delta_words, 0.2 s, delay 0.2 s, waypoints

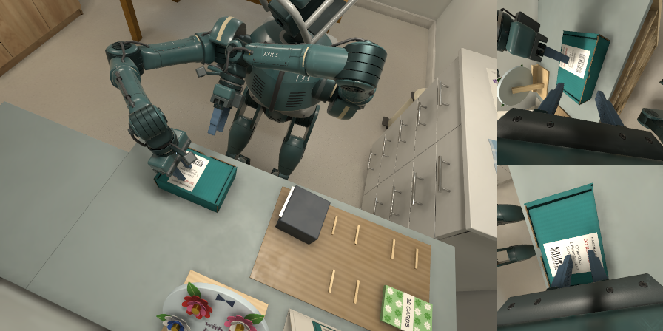R -114 647 322, 24 97 -4, -37 5 -93, 30. L -31 597 437, -26 73 -63, 27 69 67, 60. Base. Camera 741, 9 88 47, 99 -10 0

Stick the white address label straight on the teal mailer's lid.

R right 10 down 12 away 22 tipnear 2 tipleft 4 open 4 L right 63 up 20 near 20 tipaway 6 tipright 3 B500501500
